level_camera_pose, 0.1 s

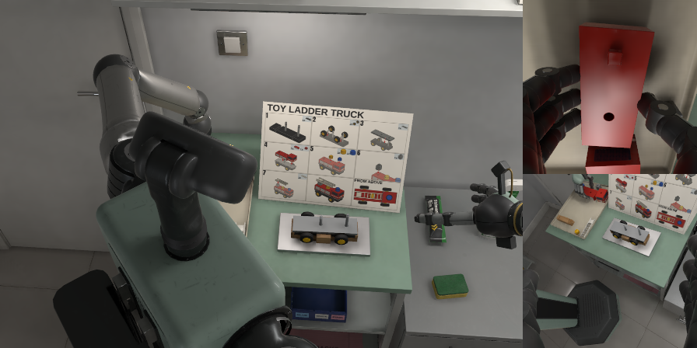R 337 932 681, -51 61 60, 85 24 47, 126, tips 0 -75 145, 23 74 147, 0 74 147, -23 74 147. L -211 1405 1161, 0 100 0, 18 0 98, 47, tips 0 33 145, 23 -31 146, 0 -31 146, -23 -31 147. Base. Camera 1443, -2 77 64, 100 3 0
R584733420449561560585524547126t500500500i500500500m500500500r500500500 L447851540500600500518500598047t500500500i500500500m500500500r500500500 B500500500

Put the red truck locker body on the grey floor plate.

L447848540500600500518500598032t500481495i500511498m500511498r500512497
